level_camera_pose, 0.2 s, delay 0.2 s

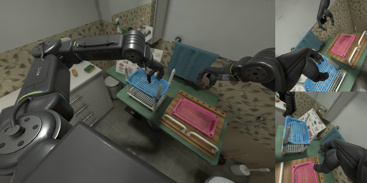R 295 339 310, -6 100 0, -11 -1 99, 34, tips 12 16 104, 20 62 105, 5 62 105, -8 34 56, -18 33 50. L 77 336 336, -1 100 -2, -86 -1 -50, 34, tips 13 -16 104, 20 -62 105, 5 -62 105, -8 -34 56, -18 -33 50. Base. Head 28 52. Camera 708, 0 79 62, 100 0 0
R574585328494600500489499599034t500500500i500500500m500500500r500500500l500500500 L519584334499600498414499450034t500500500i500500500m500500500r500500500l500500500 B500500500 E500500

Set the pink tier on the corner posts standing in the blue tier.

R601585329493600502509498600034m500501500 L547585329499600500419499442034r500500499
